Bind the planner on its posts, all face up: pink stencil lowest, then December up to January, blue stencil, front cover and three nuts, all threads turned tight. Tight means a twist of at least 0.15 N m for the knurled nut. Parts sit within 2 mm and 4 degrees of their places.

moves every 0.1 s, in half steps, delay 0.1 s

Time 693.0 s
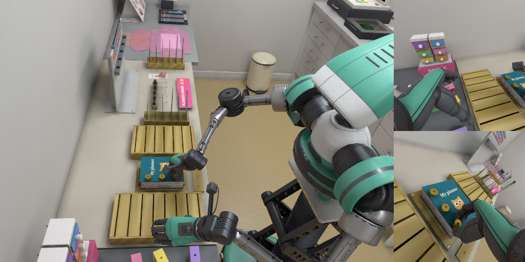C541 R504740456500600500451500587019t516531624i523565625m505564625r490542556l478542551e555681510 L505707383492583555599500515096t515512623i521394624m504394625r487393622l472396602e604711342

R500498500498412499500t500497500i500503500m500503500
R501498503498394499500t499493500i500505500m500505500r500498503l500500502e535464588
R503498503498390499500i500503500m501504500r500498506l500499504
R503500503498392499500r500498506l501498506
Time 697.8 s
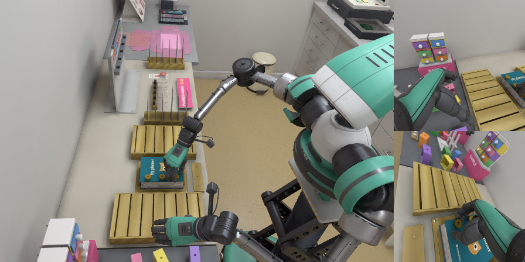C541 R503740457501600501452501412029t515525625i524569626m507569625r490540565l478540558e567664537 L505707383491583555599500515096t515512623i521394624m504394625r487393622l472396602e604711342

R498500499498418499500l501500501e479544466
R498500499498406499500
R501500498498434499500
R501498498499474502500
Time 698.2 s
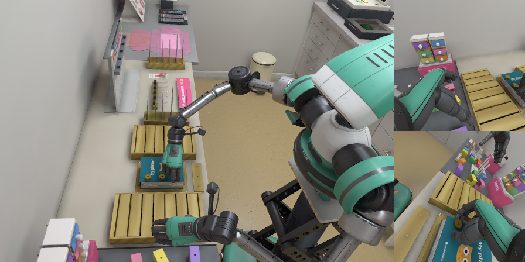C541 R503740457501600500510499400029t515525625i524568626m507569625r490540566l479540559e562671528 L505707383491583555599500515096t515512623i521394624m504394625r487393622l472396602e604711342

hold
hold
hold
hold
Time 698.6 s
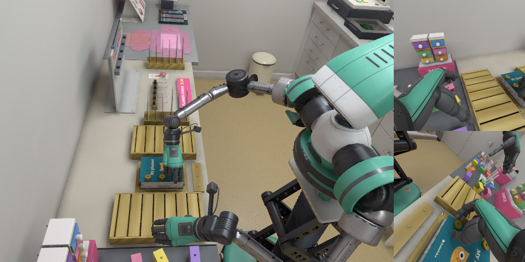C541 R503740457500600500515500401029t515525625i524568626m507569625r490540566l479540559e562671528 L505707383491583555599500515096t515512623i521394624m504394625r487393622l472396602e604711342

R497502501
R497502501
hold
hold
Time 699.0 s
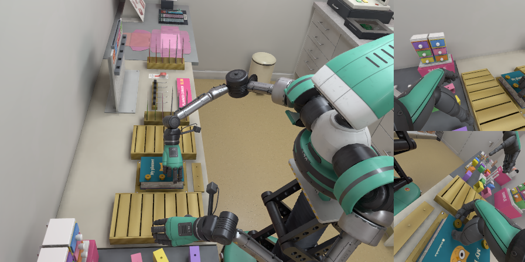C541 R503740457500600500515500401029t515525625i524568626m507569625r490540566l479540559e562671528 L505707383491583555599500515096t515512623i521394624m504394625r487393622l472396602e604711342

R500500500500508500500t500506500i500494500m500495500
R500498500500518500500
R502498501500526500500t500506500i500494500m500495500
R502500501500536500500t500505500i500499500m500495500
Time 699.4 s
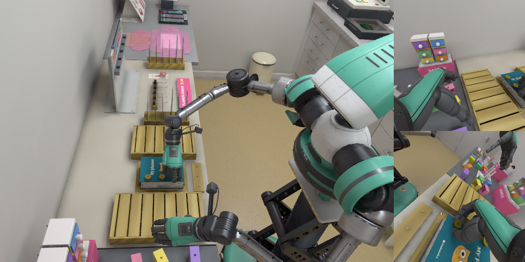C541 R503740457500600500503500400019t515530625i524564626m507565626r490540566l479540559e563671530 L505707383492583555599500515096t515512623i521394624m504394625r487393622l472396602e604711342

R502500501500554500500t500505500m500499500
R502500501502572501500t501510497i499493498m499495498r500500499l500500499
R504502501502576501500t503520493i498487496m499490495r500500497l500500497
R503502499500574500500t504527488i497483494m499485493
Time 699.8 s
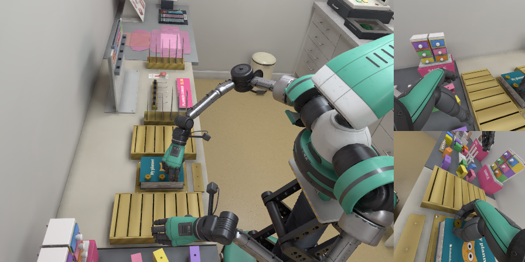C541 R503740457500600501457501410016t515533624i524563626m506564626r490540565l479540558e568667537 L505707383491583555599500515096t515512623i521394624m504394625r487393622l472396602e604711342

R503500499498570499500r500500497
R503500499500572500500i497483494m500485494r500500497l501501498
R501500498502576501500t504526489l501501498
R501500498502580501500r500500497l501501498
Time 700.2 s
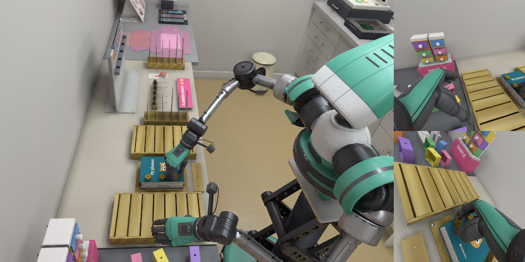C541 R503740457500600500416500445014t514533624i524562625m507563625r490540561l479540555e570668538 L505707383492583555599500515096t515512623i521394624m504394625r487393622l472396602e604711342

R501500498500588500500r500500497l500500498
R501500498500596500500
R501500498502602501500t505527489i497485495r500501497l500500498e459528444
R499500497502602501500
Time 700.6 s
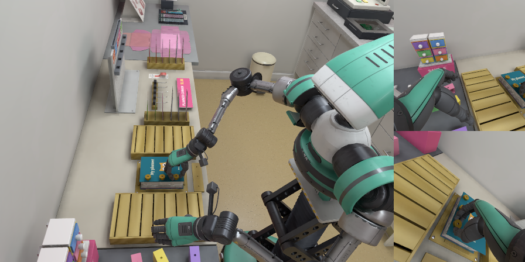C541 R504740457500600499401500512014t514533624i524562625m507563625r490540558l479541553e565674531 L505707383491583555599500515096t515512623i521394624m504394625r487393622l472396602e604711342

R499498497503602499500
R499498497503602499500t504521492i498489496m499489495l500501499e460532414
R499498497503602499500t501507498i499496499m499496499l500501500
R501498498503594499500t500499500i500501500m500501500r500500501l500500501
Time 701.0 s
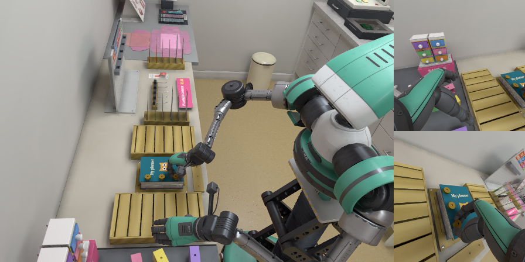C541 R503740456499600499436500577015t514532624i524562626m507563625r491541557l478541552e557681514 L505707383491583555599500515096t515512623i521394624m504394625r487393622l472396602e604711342

Rt500499500i500502500m500502500
R503498499501502498500t500499500i500502500m501502500
R501498503501450498500t500498500i500502500m500502500e507480539
R503498503501412498500t500494500i500505500m500505500r500500501l500499501
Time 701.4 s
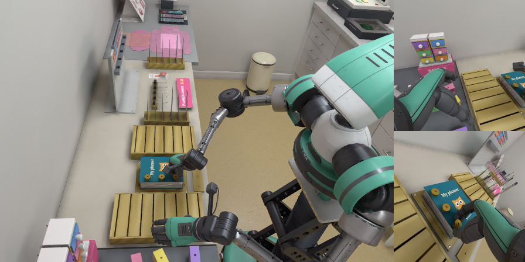C541 R503740456499600500441500581020t514530624i525565626m507566626r491541558l478541553e556681512 L505707383492583555599500515096t515512623i521394624m504394625r487393622l472396602e604711342

R503498503501398498500t501493500i499506500m499507500r500499504l501498503
R503500503499394497500m499504500e538464585
R502500501498394499500t501498500m499501500r500499503l501498503
R502500501498394499500r500500502l500500502
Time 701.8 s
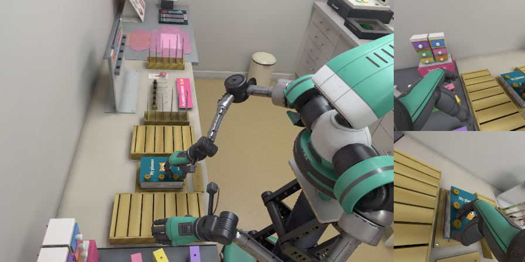C541 R503740456500600500401500515032t515523624i524570626m506571626r491540562l479539556e564674530 L505707383492583555599500515096t515512623i521394624m504394625r487393622l472396602e604711342

R501498503498396499500r500500502l500500502
R501500503498400499500r499500502e529464541
R501500503498410499500r499500502l500500502
R499500504498424499500e503472510
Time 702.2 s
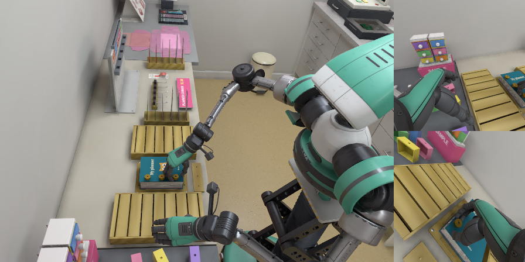C541 R504740457500600501417501445032t515523624i524570626m506571626r490540564l479539558e570667538 L505707383491583555599500515096t515512623i521394624m504394625r487393622l472396602e604711342

R497500503498430499500t500502500i500498500m500498500r500501502
R497498501498432499500t501504499i500496499m500498499
R497498501498432499500t500501500i500498500m500499500r500500501
R497498501498432499500i500498500m500499500
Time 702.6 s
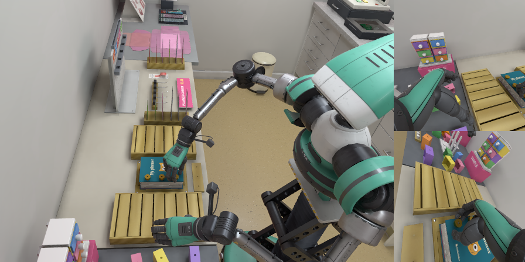C541 R503740457500600501455501411027t515526624i524568625m506569625r490540566l479539559e568666537 L505707383491583555599500515096t515512623i521394624m504394625r487393622l472396602e604711342

R498500499498420499500t500503500i500495500m500496500e479538466
R498500499498406499500t500504500i500494500m500495500
R500500500498432499500t500504500i500499500m500495500
R500500500500482500500t500504500m500500499
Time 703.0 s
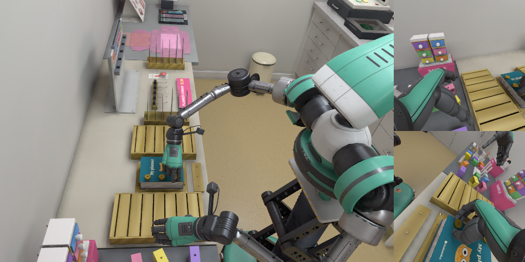C541 R503740457501600500510499401021t515529624i524565626m506565626r490540566l479539559e563672529 L505707383491583555599500515096t515512623i521394624m504394625r487393622l472396602e605711342

R502500501502532501500t500504500m500502499
R503500503502570501500m500502500
R504500501501584503500t500504500
R503500499499576502500t500504500
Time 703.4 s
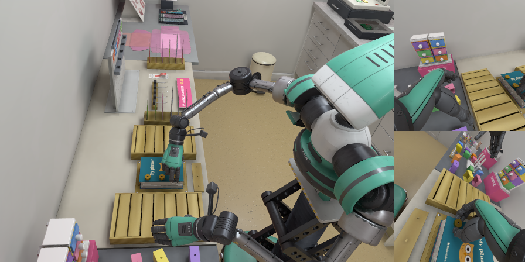C541 R503740458501600501477501403020t515532624i524567626m506567625r490540566l479539559e566671533 L505707383492583555599500515096t515512623i521394624m504394625r487393622l472396602e604711342

R503500499500568500500t500504500
R503500499500568500500t501507497i499493498m500495498r500500499e507482511
R501502498500570500500t503517493i498488496m500490496r500500497l500501498
R501500498500570500500t505526488i498483494m500486494l501500497
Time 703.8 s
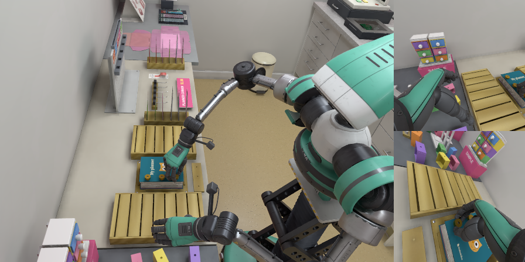C541 R504740457501600500427501432016t514535624i524565625m506566625r490540565l479539559e570667539 L505707383492583555599500515096t515512623i521394624m504394625r487393622l472396602e604711342

R500500500499576502500t505523491i498487496m500489496r500500497l501501497
R499500497501590503500t505524490i498487496m500488495r500500497l501501498
R499498497502602501500t505525490i497487496r500500497l501501498e468526460
R496498499502606501500r500500497l500500498
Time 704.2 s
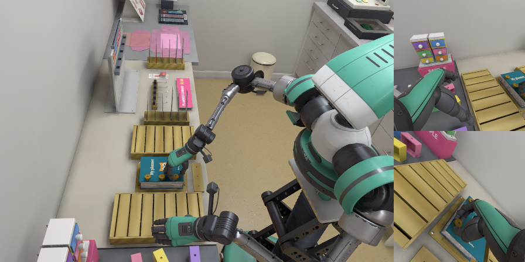C541 R504741457501600500400500491015t514535623i524564625m507565625r490540561l479540555e567672534 L505707383491583555599500515096t515512623i521394624m504394625r487393622l472396602e604711342

R496498499502606501500r500500497l500500498
R496498499502606501500e456532419
R498498499502594501500r500501498l500501498
R500498500502554501500
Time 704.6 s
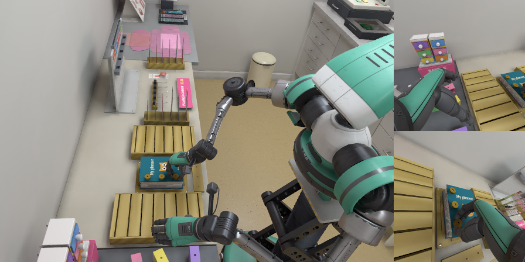C541 R504741456500600499421500562015t515535624i524564625m507565624r490540558l479540553e558679519 L505707383491583555599500515096t515512623i521394624m504394625r487393622l472396602e605711342

hold
Rt504525489r500501499l500501499
hold
R499498502500514500500
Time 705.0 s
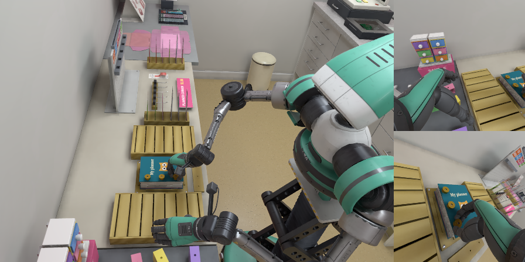C541 R504741456500600500426500567015t515535624i524564625m507565624r490541557l478542551e558679517 L505707383492583555599500515096t515512623i521394624m504394625r487393622l472396602e605711342

R497498501500554500500m499489496r499501499
R497498501500576500500e479518436
R500498500503550499500
R499498502503518499500
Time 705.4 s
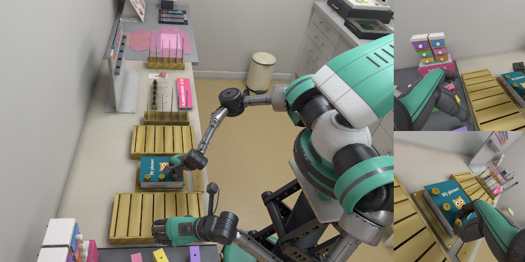C541 R503741456500600500457500590015t515535624i524564625m506565625r490542556l478542551e555682508 L505707383492583555599500515096t515512623i521394624m504394625r487393622l472396602e604711342

R501498503
hold
R501498503500498500500t502517493i499491497m500493497
R501498503500492500500t500504499i500498500m500499500
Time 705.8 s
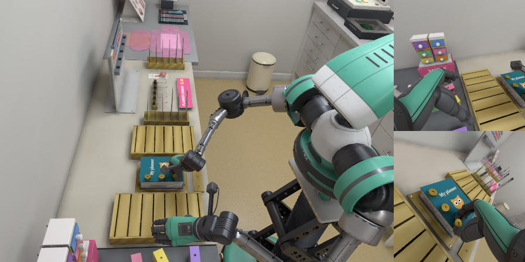C541 R503741456500600500459500591015t516535624i524564625m506564625r489542556l478542551e555683507 L505707383491583555599500515096t515512623i521394624m504394625r487393622l472396602e604711342

R501498503500488500500t500499500i500501500m500501500
R499498502500486500500t499499500i500502500m500502500
R500498500500474500500t499499500i500502500m500503500
R502498501498442499500t499499500i500503500m500503500
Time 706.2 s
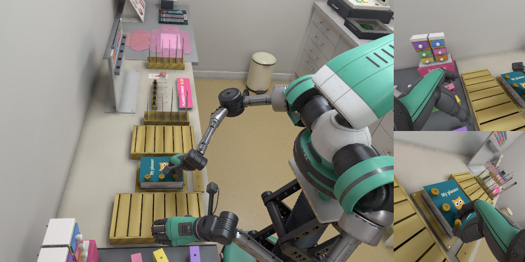C541 R503740456499600500450500587019t516532624i524566625m506566625r489542556l478542551e555682509 L505707383491583555599500515096t515512623i521394624m504394625r487393622l472396602e604711342

R502498501499414497500t499493500i500505500m500505500r500499502l500499501e522470572
R503498503501402498500t499491500i499503500r500499504l501498505
R503498503498400499500m500501500l500499503
R504500501498400499500t500497500r500499506l501498503
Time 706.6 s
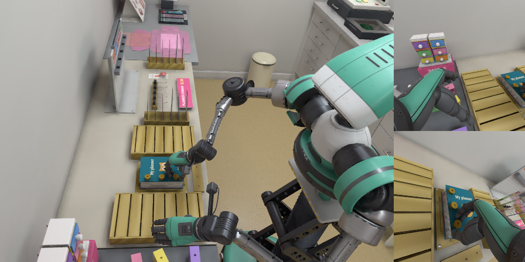C541 R503740457500600500405500532032t515524624i523570625m506571625r490541560l478540555e562676526 L505707383492583555599500515096t515512623i521394624m504394625r487393622l472396602e604711342

R502500501498400499500m501499500l501498503e542466565
R502500501498400499500r500499505
R502498501498404499500r500500502l500500502
R501498503496414499500r500500502l500500501e515468523
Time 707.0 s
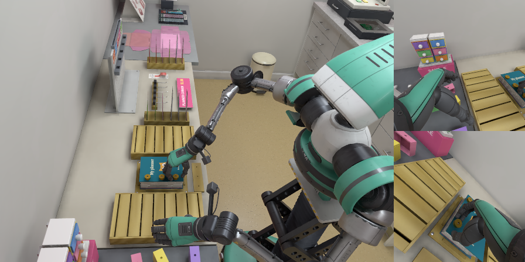C541 R504740457501600501408501460032t515523624i523570625m507570625r490540565l479538558e569669537 L505707383491583555599500515096t515512623i521394624m504394625r487393622l472396602e604711342

R499500502496424499500l500500501
R497498501497428501500t500502500i500499500l500501501
R497498501497430501500t501510498i500495499m499496499r500501499l501501500
R497498501498432499500t500501500i500498500m500499500r500501500l501501501
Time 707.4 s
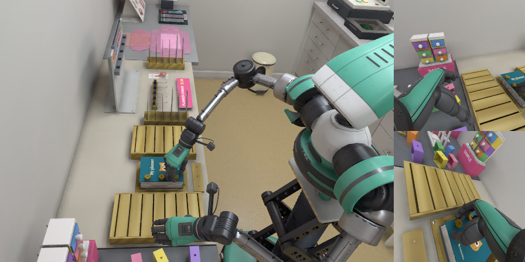C541 R504740457500600501438501422031t515524624i523570625m507570625r490540566l478539559e570665538 L505707383491583555599500515096t515512623i521394624m504394625r487393622l472396602e605711342

R497498501498428499500t500506499i500497499m500497499r500500499
R498500499498420499500t500496501i500501500m500501501r500500501l500500501
R501500498498424499500t500497501
R501500498497456501500m500501501
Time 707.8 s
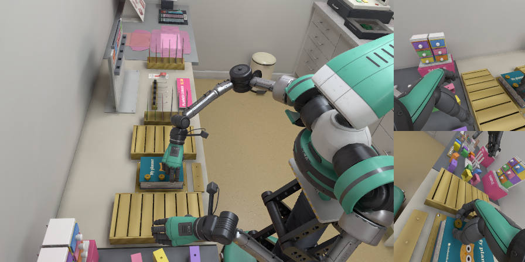C541 R503740457501600500495500400027t515527624i523568625m506569625r490540566l479539560e564669532 L505707383491583555599500515096t515512623i521394624m504394625r487393622l472396602e605711342

R500498500499486502500
hold
hold
hold
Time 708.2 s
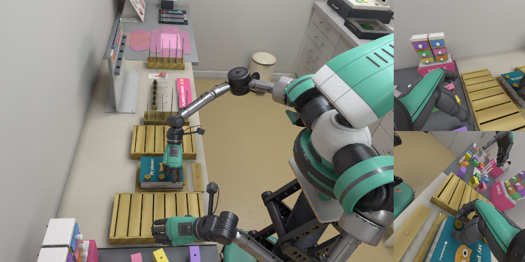C541 R503740457500600500501500400028t515525625i523568625m506569625r490541566l479539560e564670531 L505707383491583555599500515096t515512623i521394624m504394625r487393622l472396602e604711342

Rt500502500m500498500
R499502502496504499500t500506500i500497501m500495500
R500502504492508499500t500506500m500495500
R500502504494512500500t500506500i500496500m500494500
R502502501496514500500t500506499i500493499m500499499
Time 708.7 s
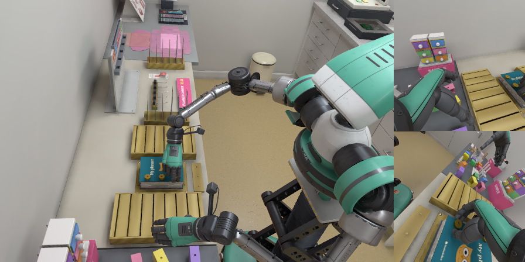C541 R503740458500600496497496400023t515529625i523566626m506567626r490541566l479539560e565670532 L505707383491583555599500515096t515512623i521394624m504394625r487393622l472396602e605711342

R502502501497516501500t500506500i500498500
R502504501500514500500t500505500
R502504501500512500500t501510497i499494498m500491498r500500499l500500499
R500504500500512500500t504524490i498486495m499484494r500500497l500500497
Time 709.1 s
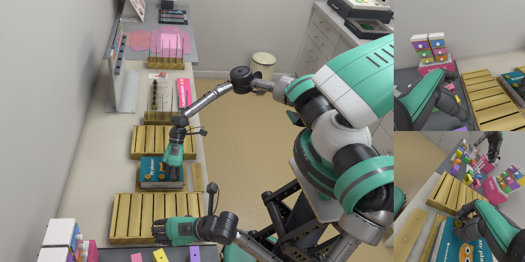C541 R503740458499600496486495401018t514533625i524565626m506567626r490541566l479539560e567670535 L505707383491583555599500515096t515512623i521394624m504394625r487393622l472396602e604711342

R500504500500512500500t506536481i497479491m499478490l501500497
R502502501500512500500t506537481m499479490r500500497
R502502501500520500500t506537481i497479492m499479490r500500497l501501498
R502502501500530500500i496480492l501500498
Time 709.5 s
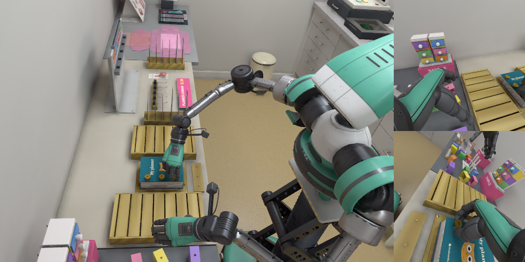C541 R503740458499600496477496403014t514534624i524562625m508565625r490540563l479539557e568669536 L505707383492583555599500515096t515512623i521394624m504394625r487393622l472396602e604711342

R503502499500534500500r500500497l500500498
R503502499500536500500t508537481r500500497l500500498
R502502501500536500500
R502502501500536500500t510537480r500501497l500501498
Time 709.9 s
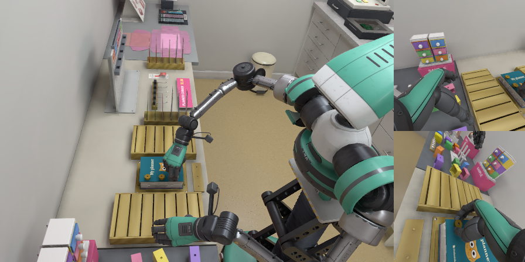C541 R503740457498600496456495410014t512534624i523562625m509565626r490540560l479540554e570667538 L505707383491583555599500515096t515512623i521394624m504394625r487393622l472396602e605711342

R500502500500538500500
R500502500500538500500
R503502499500536500500r500501498l500501499
R503502499500536500500
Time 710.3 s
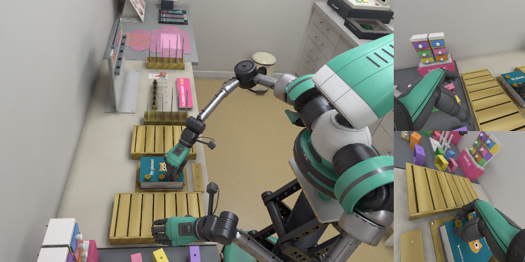C541 R503740457497600496431495428014t514534624i523562625m508565625r490541557l478541552e572667540 L505707383491583555599500515096t515512623i521394624m504394625r487393622l472396602e604711342

R501502498500536500500
R501502498502536501500r500501499l500501499
R501502498502536501500
R500502500500536500500
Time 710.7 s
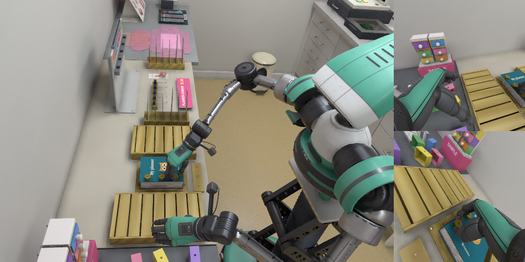C541 R503740457496600498414495449014t514534624i523562625m508565625r490542556l478542551e572669539 L505707383491583555599500515096t515512623i521394624m504394625r487393622l472396602e604711342

R500502500500536500500e491508490
R500502500500536500500
R501502498500536500500
R500502500502536501500
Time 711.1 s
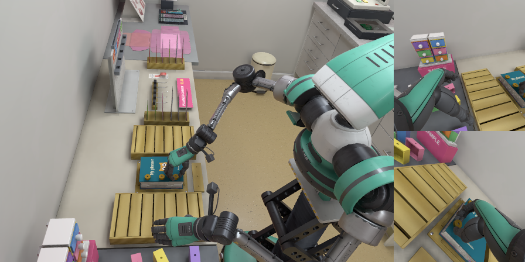C541 R504740457495600498404495474014t514534624i523562625m508565625r490543556l478542551e570672537 L505707383491583555599500515096t515512623i521394624m504394625r487393622l472396602e604711342

R500500500503526499500
R500500500501512498500t510537480m497478490
hold
hold
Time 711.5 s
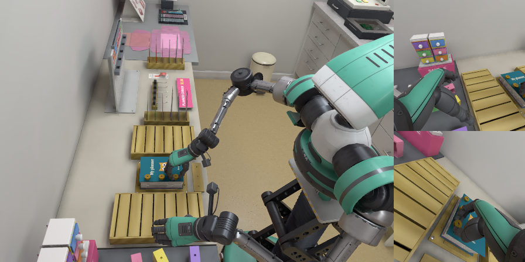C541 R503740457496600499401496489015t515534624i523562625m509564625r490543556l478542551e568673535 L505707383491583555599500515096t515512623i521394624m504394625r487393622l472396602e604711342

hold
R501502498500512500500
R501502498500526500500
R501500498500534500500
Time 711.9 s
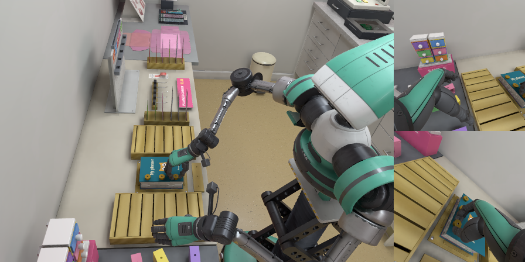C541 R503740457496600499400496495015t517533624i523562625m510564625r490543556l478542551e567674534 L505707383491583555599500515096t515512623i521394624m504394625r487393622l472396602e604711342

R499500497502538501500
R499500497502540501500e479510471
R501500498500538500500
R499500497500538500500
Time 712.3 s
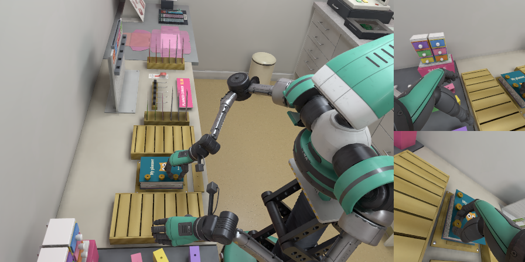C541 R503740457496600501403495523015t517533624i523562625m510563625r490543556l478542551e563677528 L505707383491583555599500515096t515512623i521394624m504394625r487393622l472396602e604711342

R499500497500538500500
R499500497500538500500
R498500499502538501500
R498500499502538501500e482508463
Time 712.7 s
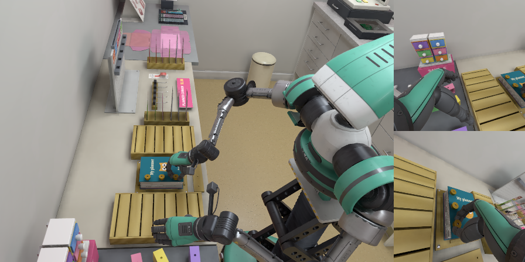C541 R503740456496600502413496549015t517533624i523562625m510563625r490543556l478542551e560680521 L505707383491583555599500515096t515512623i521394624m504394625r487393622l472396602e604711342

R498500499500538500500t506539480i498481493m495479490
R498500499500528500500
hold
Ri496482493m500483492
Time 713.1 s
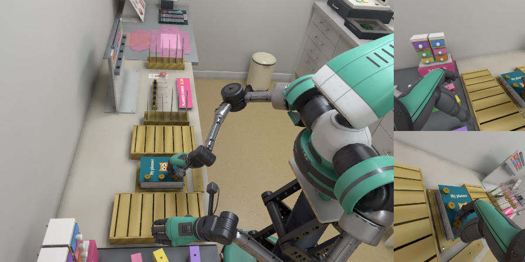C541 R503740456497600502425496567013t516533624i525562625m505562625r490543556l478542551e558681516 L505707383491583555599500515096t515512623i521394624m504394625r487393622l472396602e604711342

R499500502
Rt506535483i496484494m501486494
R497500501500498500500t502517494i498492497m500493497
R499500502500492500500t499500500i501500500m499499500
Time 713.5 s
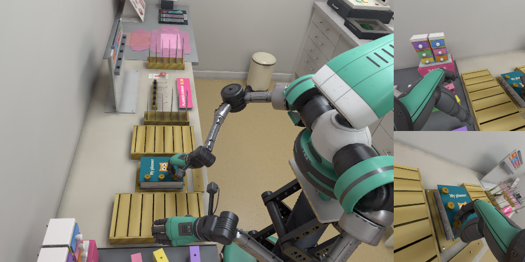C541 R503740456497600503426496567013t516533624i525562625m505562625r490543556l478542551e558681516 L505707383491583555599500515096t515512623i521394624m504394625r487393622l472396602e604711342

R499500502499488497500t500499500i500501500m499500500
R499500502496484494500t500499500i500502500m499501500
R499498502496460494500t500499500i500502500m500502500
R501498503497428497500t500497500i500504500m500504500
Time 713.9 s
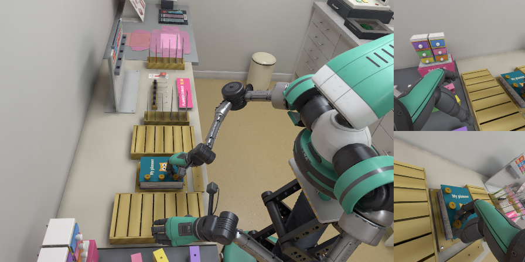C541 R503740456499600501415499553019t516530625i525564625m504563626r490543556l478542551e560680521 L505707383492583555599500515096t515512623i521394624m504394625r487393622l472396602e604711342

R503498503499408497500t499492500i499507500m501508500r500500503l500498503e537466572
R503498503498402499500t499492500i499505500m502505500r500499504l501497505
R501498503498400499500t499495500i499503500r500498507l500499503
R501500503498400499500t500499500m501501500r500499504l501499505
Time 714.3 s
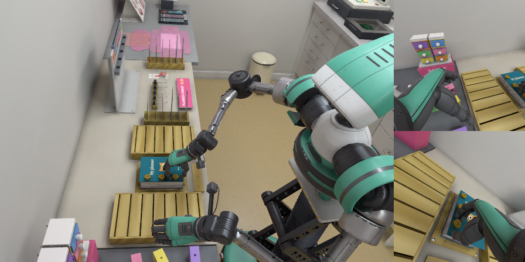C541 R503740457500600500400500494032t515523625i525570625m505570626r490542559l478540554e566674532 L505707383491583555599500515096t515512623i521394624m504394625r487393622l472396602e604711342

R502500501498408499500t500501500i499500500r500500504e520468531
R499498502498420499500r500500502l501499504
R499498502498426499500t500502500i499499500m501499500r500499504e498474506
R499498502498428499500t500506499i500497499m500497499r500499502
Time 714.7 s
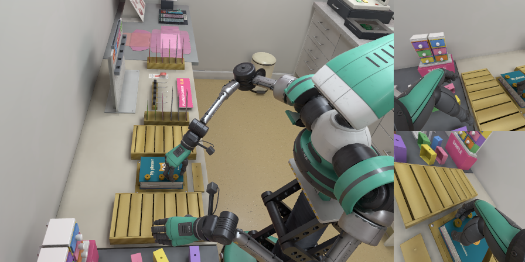C541 R503740457501600501430501429032t515524625i524570625m506570626r490541564l479539559e570667539 L505707383491583555599500515096t515512623i521394624m504394625r487393622l472396602e604711342

R497498501498430499500t501512497i500494499m500494498r500500498l500500498
R497500501498428499500t499500500i500499500m500499500r500500501l500500501
R497500501498420499500t500496501m500501501l500500501e478532468
R500500500498418499500i500501501m500503501
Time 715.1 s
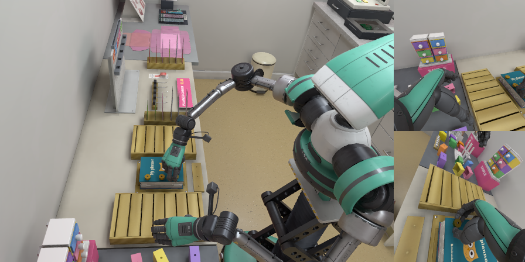C541 R503740458500600501477501403025t515528624i524568625m506567625r490540566l479539559e566670534 L505707383491583555599500515096t515512623i521394624m504394625r487393622l472396602e604711342

R503500499497448501500
R501498498497480501500m500501500
hold
Rm500499500
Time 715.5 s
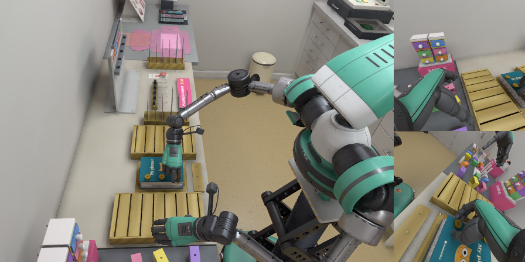C541 R503740457500600499501499400029t515525625i524568626m506569626r490540566l479539560e564672531 L505707383492583555599500515096t515512623i521394624m504394625r487393622l472396602e604711342

hold
hold
R499500502498504499500t500506500i500493500m500495500
R500502504494508500500m500495500
R503502503493510502500t500506500i500492500m500494500
